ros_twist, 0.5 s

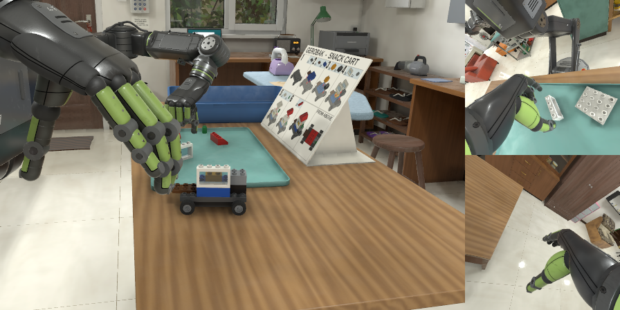R 401 -422 1046, 1 0 -100, 100 0 1, 96, tips 15 -12 123, 21 106 124, 4 106 125, -13 107 122, -28 104 102. L 355 321 877, 0 0 -100, 64 77 0, 51, tips 15 -2 124, 15 -92 125, 6 -44 74, -10 -40 66, -21 -39 60. Base. Camera 528 -783 1180, -4 95 -31, 100 4 2

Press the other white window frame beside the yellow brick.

right_twist: {linear: {x: 0.000, y: 0.000, z: 0.000}, angular: {x: 0.00, y: 0.00, z: 0.00}}
right_gripper: {position: 0.096}
right_thumb: {thumb_x: 0.000, thumb_y: 0.000, thumb_z: 0.000}
right_index: {index_x: 0.000, index_y: 0.000, index_z: 0.000}
right_middle: {middle_x: 0.000, middle_y: 0.000, middle_z: 0.000}
right_ring: {ring_x: 0.000, ring_y: 0.000, ring_z: 0.000}
right_little: {little_x: 0.000, little_y: 0.000, little_z: 0.000}
left_twist: {linear: {x: 0.002, y: -0.001, z: -0.025}, angular: {x: 0.00, y: 0.00, z: 0.00}}
left_gripper: {position: 0.051}
left_thumb: {thumb_x: 0.000, thumb_y: 0.000, thumb_z: 0.000}
left_index: {index_x: 0.000, index_y: 0.000, index_z: 0.000}
left_middle: {middle_x: 0.000, middle_y: 0.000, middle_z: 0.000}
left_ring: {ring_x: 0.000, ring_y: 0.000, ring_z: 0.000}
left_little: {little_x: 0.000, little_y: 0.000, little_z: 0.000}
cmd_vel: {linear: {x: 0.000, y: 0.000}, angular: {z: 0.000}}
